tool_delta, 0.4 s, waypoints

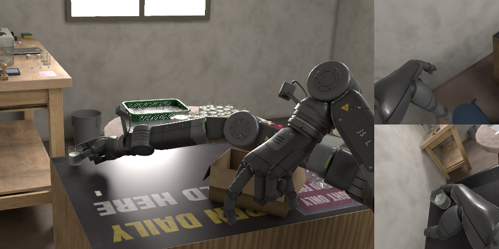R -308 571 1445, -90 36 -24, -20 16 97, 96, tips 15 3 124, 23 124 115, 4 123 122, -10 40 66, -21 39 59. L 135 381 757, 0 100 0, 92 0 39, 96, tips 15 12 123, 23 -106 124, 6 -106 125, -10 -40 66, -21 -39 60. Camera 618, 1 31 95, 100 -3 0

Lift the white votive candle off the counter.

R498459514513497498500t499499500i500500500m500500500r500500500l499500500 L500500500500500500500t500500500i499500500m500500500r500500500l500500500
